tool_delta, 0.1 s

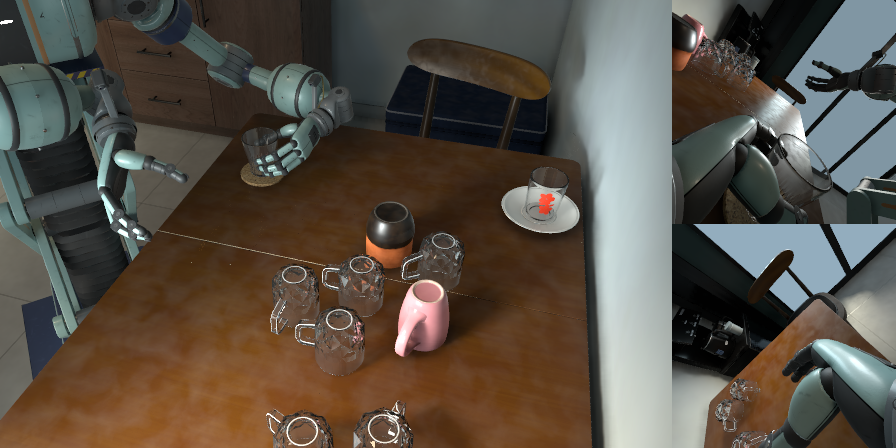R -264 522 667, 85 28 -44, -52 47 -71, 84, tips 15 -3 124, 21 96 126, 4 96 125, -13 96 122. L -165 676 1038, -94 30 -14, -14 1 99, 66, tips 15 -4 124, 21 -86 125, 3 -85 125, -13 -83 122. Camera 731, 0 65 76, 100 1 0

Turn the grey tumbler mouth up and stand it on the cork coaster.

R500500500500500500499t500500500i500500500m500501500r500500500 L500500500500500500508t500503500i500495500m501495500r500492500
